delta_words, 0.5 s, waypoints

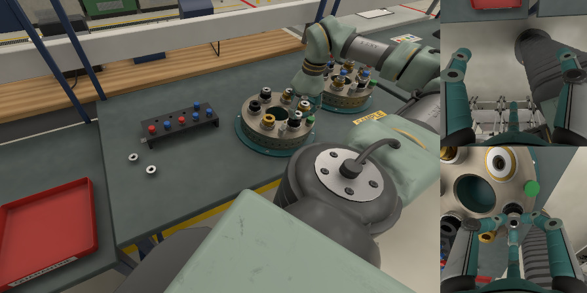R 256 450 541, 0 100 -1, 24 -1 -97, 24, tips 0 -20 145, 18 11 145, -17 10 145. L -343 219 18, 0 100 0, 60 0 80, 142, tips 0 82 147, 71 -41 147, -71 -41 147. Base. Head -53 49. Camera 583, 0 75 66, 100 0 0

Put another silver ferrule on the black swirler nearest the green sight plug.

R left 3 down 8 near 1 ccw 4 close 15t500528483i466478473m533482474 L right 0 B500500500
